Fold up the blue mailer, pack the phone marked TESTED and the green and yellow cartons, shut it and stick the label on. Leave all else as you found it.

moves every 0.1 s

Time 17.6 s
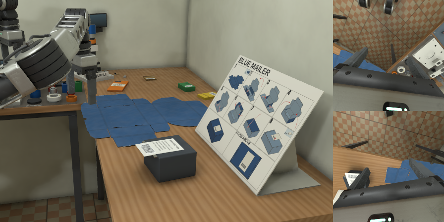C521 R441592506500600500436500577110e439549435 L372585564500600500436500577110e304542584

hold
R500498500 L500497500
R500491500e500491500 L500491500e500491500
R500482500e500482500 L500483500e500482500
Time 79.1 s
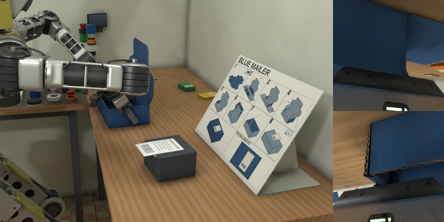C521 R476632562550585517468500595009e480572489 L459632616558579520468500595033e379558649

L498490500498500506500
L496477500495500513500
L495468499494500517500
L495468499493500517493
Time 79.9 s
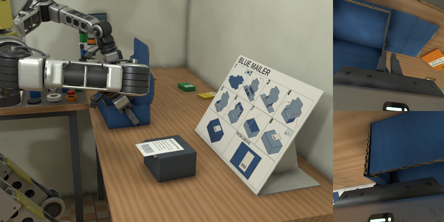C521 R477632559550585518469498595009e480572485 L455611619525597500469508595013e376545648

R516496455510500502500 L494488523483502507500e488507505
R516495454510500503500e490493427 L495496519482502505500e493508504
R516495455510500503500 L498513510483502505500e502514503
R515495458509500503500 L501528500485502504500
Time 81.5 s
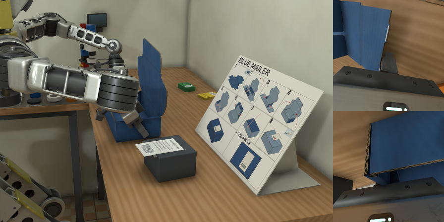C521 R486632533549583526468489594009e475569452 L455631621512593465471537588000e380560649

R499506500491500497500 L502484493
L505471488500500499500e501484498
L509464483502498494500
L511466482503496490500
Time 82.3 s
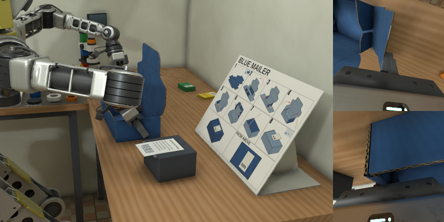C521 R486632534550585517469500595009e477569457 L459615613523592468471538588000e378552649

L501498498500499499500
L506487487502497494500
L511475476504495488500
L513473468506494485500
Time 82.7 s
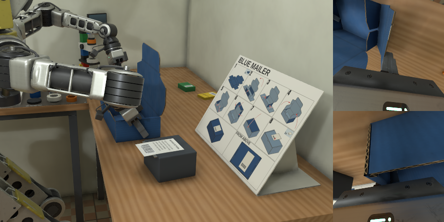C521 R486632534551585517468500595009e477569457 L461610608532591472471537588000e377549649

L513479465506493485500e505479493
L513487464505493485500e511479490
L512492465504494485515
L509499470503495488500
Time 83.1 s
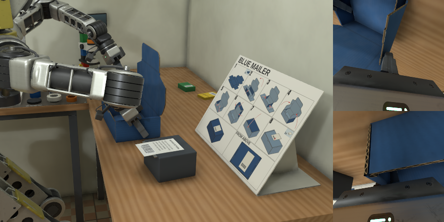C521 R486632534551585517468500595009e477569457 L467604593554583483471537588000e381541645

L507505477503496491540
L505513486501498495534
L503519492500499498527
L502524496
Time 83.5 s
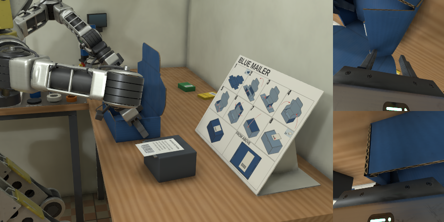C521 R486632534551585517468500595009e477569457 L469608586562578488471537588066e387543642

L501524496
L501521497
L501516498502500501500e509506497
L501509499e506500497
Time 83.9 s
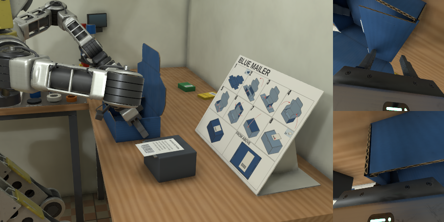C521 R486632534551585517468500595009e477569457 L469616584562578488471537588067e391547642

L500504500501500501497
hold
hold
hold
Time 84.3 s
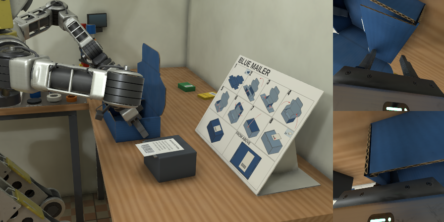C521 R486632534550585517468500595009e477569457 L469617584561578489471536588067e392547641

hold
hold
hold
L501505498502500501493
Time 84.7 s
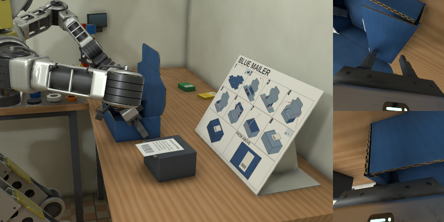C521 R486632534550585517468500595009e477569457 L469617584561578489471536589064e392547641

L502510496504500501488
L502514497508500503500
L501515499512500504491
L500515501514500505500
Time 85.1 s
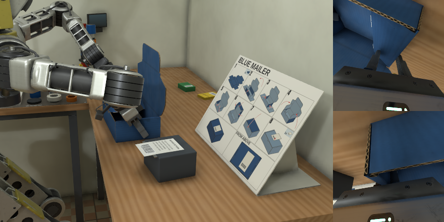C521 R486632534550585516469500595009e477569457 L470621584559581496469527591045e398547637

L499516501513500505490
L499517504514500506500
L498518504513501506490
L498516507509500504490
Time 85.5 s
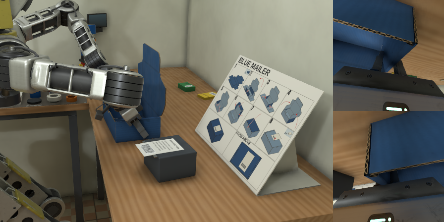C521 R486632533551585516469501595009e477569457 L469627585553584515468503595026e406546630

L498513506
L498511507
L498510507500500502490
L498508508501499502474
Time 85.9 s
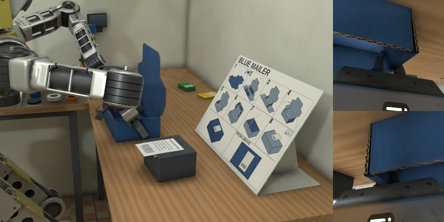C521 R486632534550585516469500595009e477569457 L469628585553583516469502595025e407547630

L498507507
L498505506
L498503505
hold
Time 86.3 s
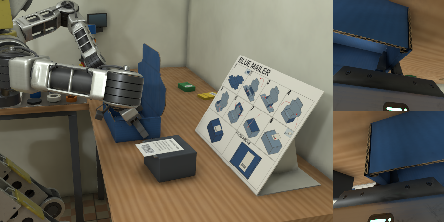C521 R486632534551585516469500595009e477569457 L468628587553583516468502595010e406547631

hold
hold
hold
R501504501501499498508 L500503500500500501508
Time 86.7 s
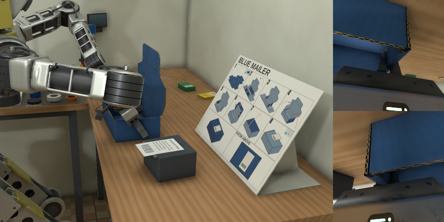C521 R486632534551585516469500595009e477569457 L468628587552583518468500595009e406546630

L500504500
L500508500
L500513500
L500516500499500501508e504507498
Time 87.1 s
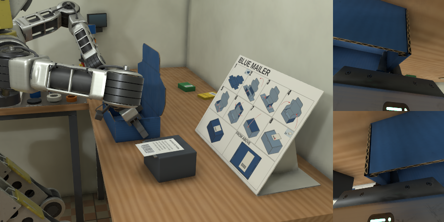C521 R486632534551585516469500595009e477569457 L468630587552584517469500595010e407547630

L500517500
L500513500
L500514501
L501513501500500499500
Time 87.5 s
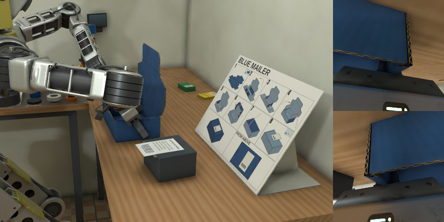C521 R486632534551585516469500595010e477569457 L468632587551585517469500595010e407548629

R501504501501500498521 L501512501500500499520
R501503501 L501507501
R501501501 L501502501
L502499501
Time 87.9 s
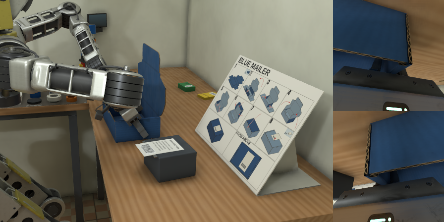C521 R486632534551585516469500595010e477569457 L468632587550585516469500595030e407548629

L502498501
R501502500 L501498501
L501499501
R500503500500500500500
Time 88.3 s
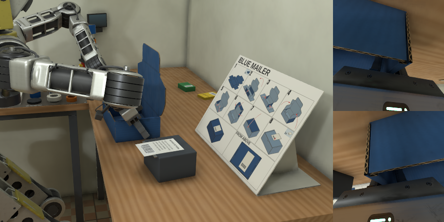C521 R486632534552584517469500595031e477569457 L468632587551584517469500595030e407548630

hold
hold
hold
R497477498 L496473498
R493451496501501500500 L492447500500499500506
